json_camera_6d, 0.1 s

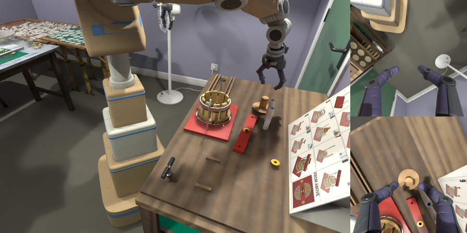R 401 -137 887, 19 67 72, 61 49 -62, 44, tips 0 -31 146, 0 29 146. L -49 -561 1300, 0 79 61, -53 -52 67, 41, tips 0 29 145, 0 -28 146. Base. Camera 1394, 0 -79 -61
{"right": {"position": [0.401, -0.137, 0.887], "rotation": [0.767, -0.558, 0.317, 0.612, 0.489, -0.621], "gripper": 0.044, "thumb": [0.000, -0.031, 0.146], "index": [0.000, 0.029, 0.146]}, "left": {"position": [-0.049, -0.561, 1.300], "rotation": [-0.848, 0.324, -0.420, -0.530, -0.521, 0.669], "gripper": 0.041, "thumb": [0.000, 0.029, 0.145], "index": [0.000, -0.028, 0.146]}, "base": [0.000, 0.000, 0.000]}

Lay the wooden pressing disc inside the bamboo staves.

{"right": {"position": [0.401, -0.110, 0.908], "rotation": [0.766, -0.562, 0.313, 0.612, 0.487, -0.623], "gripper": 0.041, "thumb": [0.000, -0.030, 0.146], "index": [0.000, 0.030, 0.146]}, "left": {"position": [-0.049, -0.561, 1.300], "rotation": [-0.848, 0.323, -0.420, -0.530, -0.520, 0.670], "gripper": 0.041, "thumb": [0.000, 0.029, 0.145], "index": [0.000, -0.029, 0.146]}, "base": [0.000, 0.000, 0.000]}
